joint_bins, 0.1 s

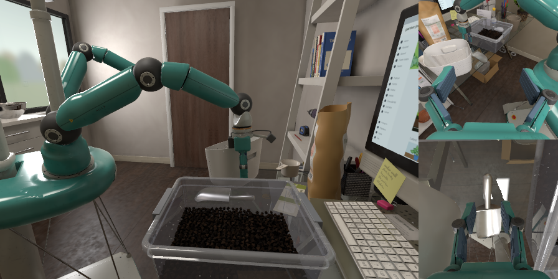R joints 28 46 61 158 -62 24, 552 -508 122, 4 -6 -100, -69 -72 2, 40. L joints 0 19 102 56 78 58, 445 39 408, -10 -96 -27, -99 13 -8, 96. Torso joints 535. Camera 73 -1009 427, 54 80 -26, 83 -56 -2

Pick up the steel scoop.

129 133 124 128 123 127 106 128 128 128 128 128 128 255 128
